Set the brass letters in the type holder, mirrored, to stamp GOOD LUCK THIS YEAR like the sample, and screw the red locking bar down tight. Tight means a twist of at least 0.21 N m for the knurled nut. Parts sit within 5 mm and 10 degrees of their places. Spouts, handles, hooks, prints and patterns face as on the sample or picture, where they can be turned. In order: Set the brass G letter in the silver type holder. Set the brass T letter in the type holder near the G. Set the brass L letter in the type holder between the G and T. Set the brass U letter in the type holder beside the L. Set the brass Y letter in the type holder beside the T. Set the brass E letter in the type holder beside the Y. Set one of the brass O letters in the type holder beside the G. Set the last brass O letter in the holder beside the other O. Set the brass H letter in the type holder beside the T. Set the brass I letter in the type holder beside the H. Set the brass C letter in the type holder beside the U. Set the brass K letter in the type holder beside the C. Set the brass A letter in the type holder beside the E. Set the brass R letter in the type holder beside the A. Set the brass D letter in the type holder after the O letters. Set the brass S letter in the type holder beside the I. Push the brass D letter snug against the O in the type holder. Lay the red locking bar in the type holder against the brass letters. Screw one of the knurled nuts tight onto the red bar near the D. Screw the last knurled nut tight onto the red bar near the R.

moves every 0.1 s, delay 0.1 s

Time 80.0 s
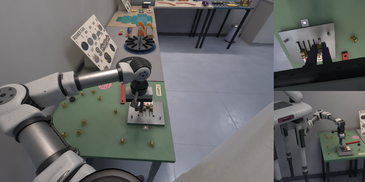C546 R505629340500600500400500503013e424570302

hold
R500500500500500499500
hold
hold
R500502500
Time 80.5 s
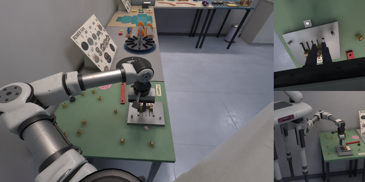C546 R506630339500600500400500505013e424571302

R500505500
R500509500
R500512500500501500500
R500513500
R500513500
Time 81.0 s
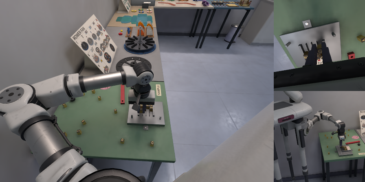C546 R506634339500600500400500506013e424573303

R500510502
R501506504
R501502506
R501501507
R500501505500500500500
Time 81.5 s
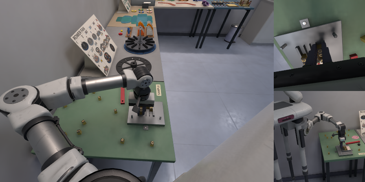C546 R506638341500600500400500506013e424574304

R500501502500500500510
R500501501
hold
hold
R500499500
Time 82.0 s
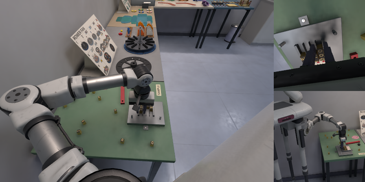C546 R506638342500600500400500506023e425574304

R500499500
hold
hold
R500496500
R500492500
R499489500
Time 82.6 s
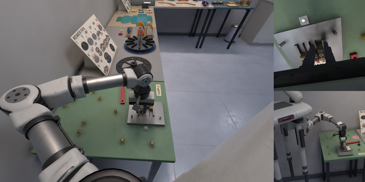C546 R506637342500600500400500506023e425574304

R497487501500498500500
R488491506500494500500
R475496511500489500517
R459499517500482500500
R447500523500476500500
